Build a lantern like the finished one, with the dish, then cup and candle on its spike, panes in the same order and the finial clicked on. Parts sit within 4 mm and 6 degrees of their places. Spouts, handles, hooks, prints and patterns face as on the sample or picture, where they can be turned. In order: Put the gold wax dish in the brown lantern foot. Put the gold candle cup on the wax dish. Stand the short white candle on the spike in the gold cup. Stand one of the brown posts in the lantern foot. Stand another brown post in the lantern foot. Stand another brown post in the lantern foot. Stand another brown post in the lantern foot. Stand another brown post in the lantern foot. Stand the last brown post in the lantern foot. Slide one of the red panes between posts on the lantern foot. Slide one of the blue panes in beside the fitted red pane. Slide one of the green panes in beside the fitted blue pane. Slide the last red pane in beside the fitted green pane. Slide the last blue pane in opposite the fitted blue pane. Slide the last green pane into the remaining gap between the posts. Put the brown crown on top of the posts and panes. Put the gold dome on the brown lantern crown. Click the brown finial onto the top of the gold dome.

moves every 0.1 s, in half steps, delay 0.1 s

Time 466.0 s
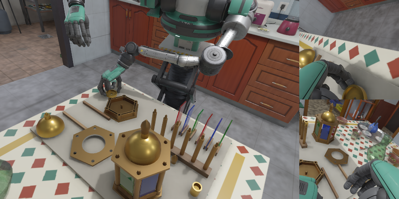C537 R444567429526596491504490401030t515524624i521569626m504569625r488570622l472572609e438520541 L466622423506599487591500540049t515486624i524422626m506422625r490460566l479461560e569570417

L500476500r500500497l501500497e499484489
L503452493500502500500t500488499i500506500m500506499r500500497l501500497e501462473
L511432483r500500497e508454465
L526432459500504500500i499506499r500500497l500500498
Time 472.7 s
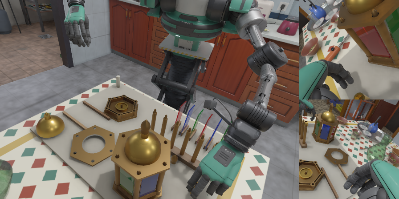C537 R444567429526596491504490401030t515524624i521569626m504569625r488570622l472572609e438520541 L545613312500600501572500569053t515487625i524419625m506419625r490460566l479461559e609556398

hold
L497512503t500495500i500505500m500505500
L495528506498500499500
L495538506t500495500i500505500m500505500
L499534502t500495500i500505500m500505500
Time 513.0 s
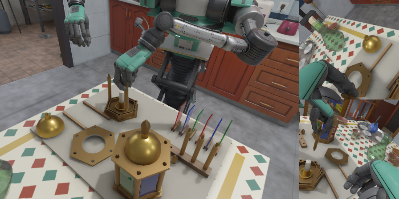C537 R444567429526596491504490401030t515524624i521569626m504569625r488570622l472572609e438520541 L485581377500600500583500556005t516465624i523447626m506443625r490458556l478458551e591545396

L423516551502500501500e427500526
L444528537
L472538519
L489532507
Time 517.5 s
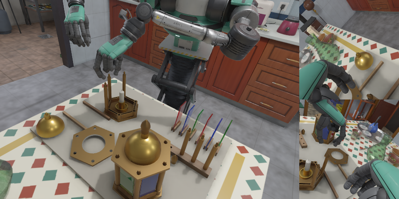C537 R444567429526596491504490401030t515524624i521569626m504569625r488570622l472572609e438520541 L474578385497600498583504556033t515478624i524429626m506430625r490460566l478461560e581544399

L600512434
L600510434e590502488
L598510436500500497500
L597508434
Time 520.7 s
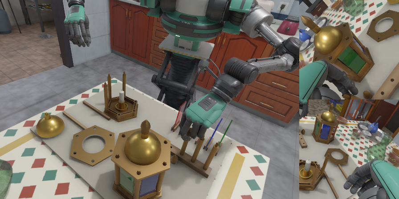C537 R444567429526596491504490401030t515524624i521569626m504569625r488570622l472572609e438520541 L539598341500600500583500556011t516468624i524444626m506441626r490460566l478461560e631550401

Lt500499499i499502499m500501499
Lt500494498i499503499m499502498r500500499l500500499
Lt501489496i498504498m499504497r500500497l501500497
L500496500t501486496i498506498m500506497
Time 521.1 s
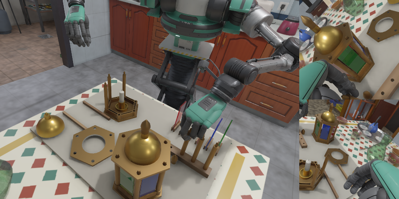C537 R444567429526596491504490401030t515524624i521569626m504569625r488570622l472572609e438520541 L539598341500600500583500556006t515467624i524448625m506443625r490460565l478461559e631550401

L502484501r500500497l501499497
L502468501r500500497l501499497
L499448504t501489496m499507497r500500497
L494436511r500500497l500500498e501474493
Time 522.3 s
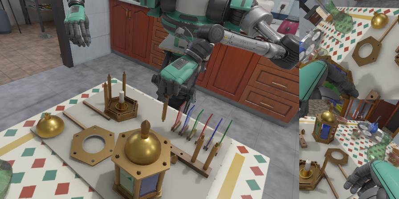C537 R444567429526596491504490401030t515524624i521569626m504569625r488570622l472572609e438520541 L518583372500600500583500556005t515465624i523448626m506443625r490458557l478459551e622547397

L432498597e442502489
L433496595
L435496596
L436498592
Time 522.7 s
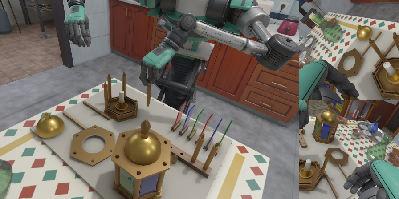C537 R444567429526596491504490401030t515524624i521569626m504569625r488570622l472572609e438520541 L506583389500600500583500556005t515465624i523448626m506443625r490458556l478458551e613548396

L445510577
L462526557
L480534530
L494532511
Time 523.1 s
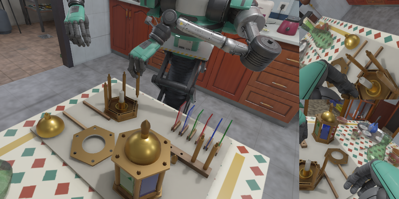C537 R444567429526596491504490401030t515524624i521569626m504569625r488570622l472572609e438520541 L495587404500600500583500556005t515465624i523448626m506443625r490458556l478458551e599551397

L500520500502500501500
hold
L500500500
hold
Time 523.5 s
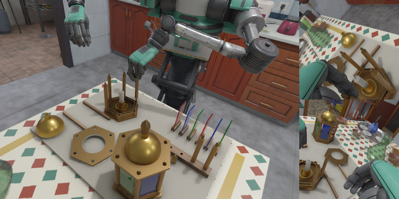C537 R444567429526596491504490401030t515524624i521569626m504569625r488570622l472572609e438520541 L495589404499600500583500556005t515465624i523448626m506443625r490458556l478458551e599553397

hold
L500504503497500503500
L501508506496500505500e508502499
L502512504496500505500e507502501
L502510501t500489497r500499500
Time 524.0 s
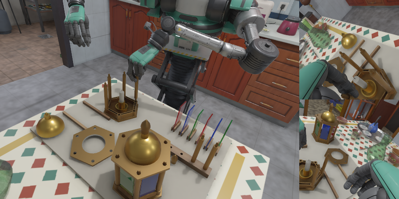C537 R444567429526596491504490401030t515524624i521569626m504569625r488570622l472572609e438520541 L495590405498600499583502556005t515465624i523448626m506443625r490458556l478458551e600553397

hold
hold
L500500500
hold
hold
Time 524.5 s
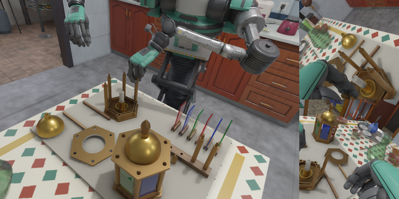C537 R444567429526596491504490401030t515524624i521569626m504569625r488570622l472572609e438520541 L495592405497600498583504556005t515465624i523448625m506443625r490457556l478458551e601554397

L500506500
L502512501501500498500
L502516501
L500516500
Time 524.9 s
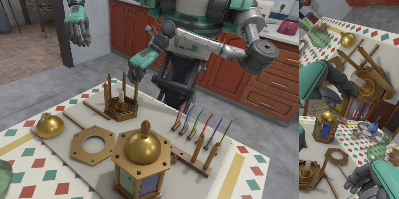C537 R444567429526596491504490401030t515524624i521569626m504569625r488570622l472572609e438520541 L495594405497600499583503556005t515465624i523448625m506443625r490457556l478458551e601555398

hold
hold
hold
L500502500t500491497i499504498m500505498
Lt500497499i500501499m500502499
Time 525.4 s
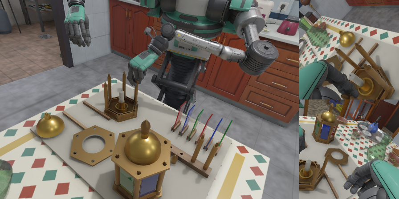C537 R444567429526596491504490401030t515524624i521569626m504569625r488570622l472572609e438520541 L495595405497600499583503556005t515465624i523448625m506443625r490457556l478458551e601555398

Lt500501500i500499500m500499500
Lt500501500i500499500
Lt500502500i500498500m500498500
Lt500502500i500497500m500498500
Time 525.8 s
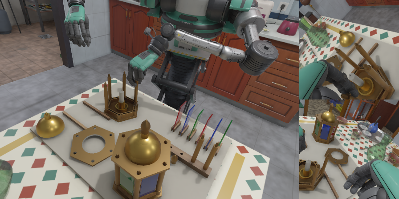C537 R444567429526596491504490401030t515524624i521569626m504569625r488570622l472572609e438520541 L495595405497600499583503556008t514467624i523447625m506442625r490457556l478458551e601555398

Lt500506500i500492500m500494500r500501501l500501501
Lt500510500i500484500m500489500r500500503
Lr500502506l500501504
Lt501504500i500491500r500501503l501501503
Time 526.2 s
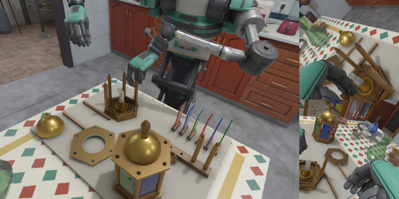C537 R444567429526596491504490401030t515524624i521569626m504569625r488570622l472572609e438520541 L495595405497600499583503556021t514473624i523439625m506435625r490457557l478459551e601555398

Lr500503504l501501506
Lr500502504
L502496501l500501504
L502486501l500500502
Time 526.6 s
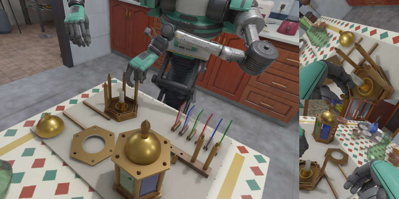C537 R444567429526596491504490401030t515524624i521569626m504569625r488570622l472572609e438520541 L495595405497600499583503556033t515477624i523430625m506430625r490461564l479461558e601555398

L500472500r500499501
L500454500r500499501
L502440501
L504432495
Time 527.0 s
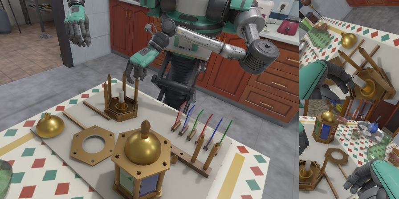C537 R444567429526596491504490401030t515524624i521569626m504569625r488570622l472572609e438520541 L495590405497600499583503556033t515477624i523430625m506430625r490460565l479461559e600553397

L510436488e506466489
L529456464
L545478441
L560496423
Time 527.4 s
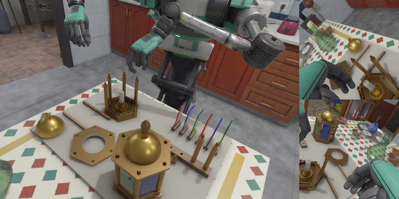C537 R444567429526596491504490401030t515524624i521569626m504569625r488570622l472572609e438520541 L498578401497600498583503556033t515477624i523430625m506430625r490460566l479461559e602547395

L566502415501500498500
L569504412
L567502410
L567502410e564488510
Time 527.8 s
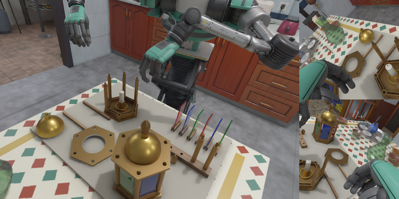C537 R444567429526596491504490401030t515524624i521569626m504569625r488570622l472572609e438520541 L511578385498600499583502556033t515477624i523430625m506430625r490460566l479461559e616547396

L567504410
L567502410
L567504410501500498500
L567502410
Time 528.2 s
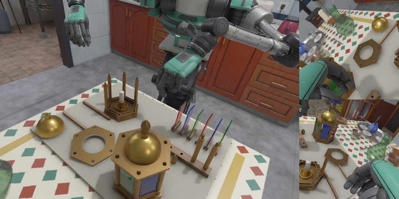C537 R444567429526596491504490401030t515524624i521569626m504569625r488570622l472572609e438520541 L526579364498600499583502556033t515477624i523430625m506430625r490460566l479461559e630545399

L567502410
L567502410
L565504414e513490503
L555514429
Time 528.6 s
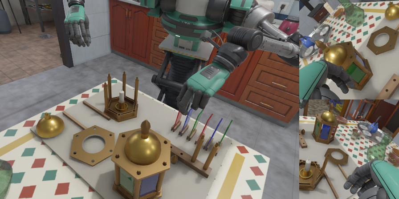C537 R444567429526596491504490401030t515524624i521569626m504569625r488570622l472572609e438520541 L538580347499600500583501556033t515477624i523430625m506430625r490460566l479461559e633544400

L543524444
L524532468
L509528486498500499500
L501518498
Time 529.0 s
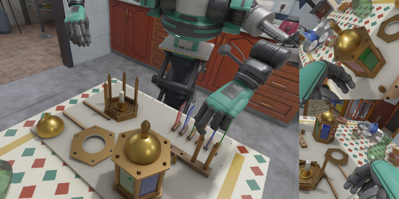C537 R444567429526596491504490401030t515524624i521569626m504569625r488570622l472572609e438520541 L547585335499600500583500556033t515477624i523430625m506430625r490460566l479461559e634545401

hold
hold
hold
L499508502t500496500i500504500m500505500
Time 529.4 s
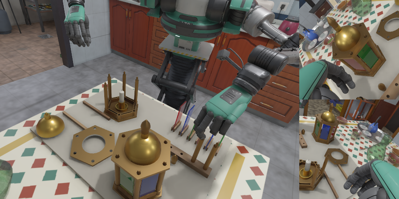C537 R444567429526596491504490401030t515524624i521569626m504569625r488570622l472572609e438520541 L548587335500600500583500556033t515477624i523430625m506430625r490460566l479461559e634545401

L497520500
L497538500t500496500i500504500m500505500
L497550500t500497500i500504500m500505500
L499546502t500497500i500504500m500505500
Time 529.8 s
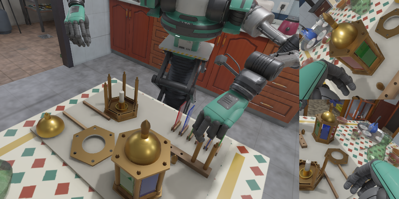C537 R444567429526596491504490401030t515524624i521569626m504569625r488570622l472572609e438520541 L547592335500600500583500556024t515473624i523434625m506435625r490460566l479461559e634547401

L500530500t500497500i500505500m500505500
L500514500t500496500i500505500m500505500
Li500505500m501505500
Lt500496500i500505500m501505500
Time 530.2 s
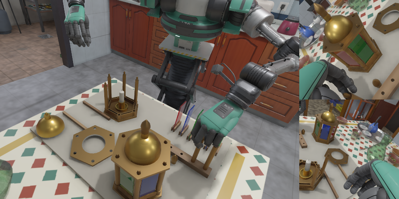C537 R444567429526596491504490401030t515524624i521569626m504569625r488570622l472572609e438520541 L547598335500600500583500556012t516469624i523441625m506443625r490460566l479461559e633549401

Lt499496500i500505500m500505500
Lt499498500i500505500m500506500
Lt500498499i500501499m500502499
L500498500t501492498i499502499m500503498r500500499l500500499
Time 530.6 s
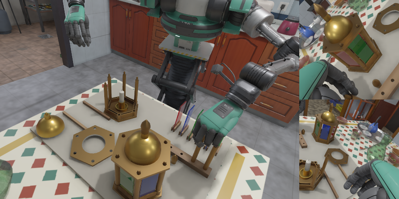C537 R444567429526596491504490401030t515524624i521569626m504569625r488570622l472572609e438520541 L547597335500600500583500556008t515468625i524445626m507446626r490460566l479461559e633549401

L500488500t501486496i499503498m499504497r500500497l501500497
L500472500t501486496i499505498m499505497
L497452503t501487496i499507498m499507497r500500497l501500497
L491442508r500500497
